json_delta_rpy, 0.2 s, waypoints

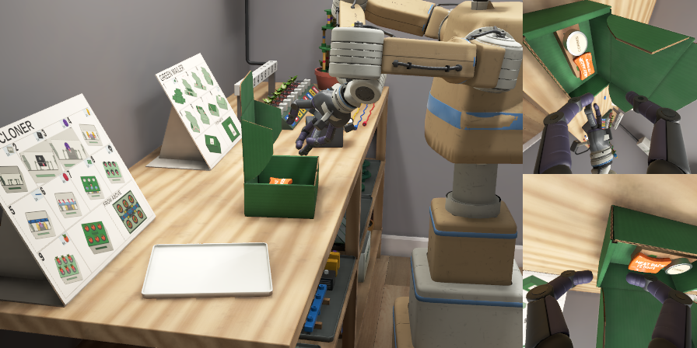R 429 -112 892, 54 12 -83, -20 98 0, 44, tips 0 -31 129, 0 30 130. L 408 61 994, 63 -53 -57, 70 5 71, 48, tips 0 32 146, 0 -32 146. Base. Camera 276 1747 1409, 13 -95 -29, -99 -13 0

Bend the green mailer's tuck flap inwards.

{"right": {"position": {"x": -2.3, "y": -0.2, "z": 4.7}, "rotation": {"roll": 1.2, "pitch": -0.8, "yaw": 22.0}, "thumb": {"thumb_x": 0.0, "thumb_y": 0.7, "thumb_z": 0.3}, "index": {"index_x": 0.0, "index_y": 0.4, "index_z": -0.4}}, "left": {"position": {"x": 1.6, "y": -5.8, "z": 14.7}, "rotation": {"roll": -15.5, "pitch": 13.3, "yaw": 7.8}, "grip": 0.39, "thumb": {"thumb_x": 0.0, "thumb_y": 0.2, "thumb_z": 0.0}, "index": {"index_x": 0.0, "index_y": -0.1, "index_z": -0.1}}, "base": {"forward": -0.1, "left": 0.5, "turn_left": -0.1}}
